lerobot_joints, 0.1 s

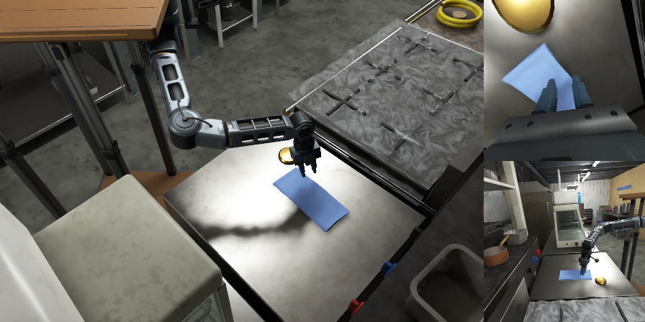R joints 78 78 -95 91 -108 75 -91, 823 -339 64, 19 -6 -98, 94 29 17, 31. Torso joints 407. Camera 660 -1140 1110, -6 63 -78, 100 4 -4
{"j1.pos": 77.9, "j2.pos": 78.4, "j3.pos": -95.1, "j4.pos": 91.3, "j5.pos": -107.8, "j6.pos": 75.5, "j7.pos": -91.0, "grip.pos": 33, "t1.pos": 406.6}

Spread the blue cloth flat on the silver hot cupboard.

{"j1.pos": 73.3, "j2.pos": 79.5, "j3.pos": -95.1, "j4.pos": 82.0, "j5.pos": -102.7, "j6.pos": 76.6, "j7.pos": -104.8, "grip.pos": 33, "t1.pos": 406.6}
